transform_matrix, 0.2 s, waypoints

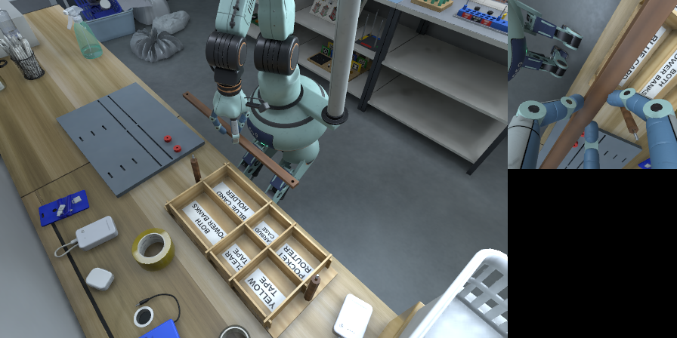R 238 109 205, 0 -2 -100, 100 2 0, 34, tips 0 -19 146, 24 13 146, -24 13 146. Base. Camera 604 620 810, -41 -47 -78, -75 66 0
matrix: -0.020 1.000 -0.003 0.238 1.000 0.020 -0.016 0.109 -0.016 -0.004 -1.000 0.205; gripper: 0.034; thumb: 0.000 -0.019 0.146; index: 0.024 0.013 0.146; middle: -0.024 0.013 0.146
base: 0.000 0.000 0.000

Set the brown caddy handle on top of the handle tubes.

matrix: -0.025 1.000 0.002 0.255 1.000 0.025 0.004 0.165 0.004 0.002 -1.000 0.205; gripper: 0.020; thumb: 0.000 -0.001 0.136; index: 0.019 0.000 0.142; middle: -0.018 -0.001 0.141
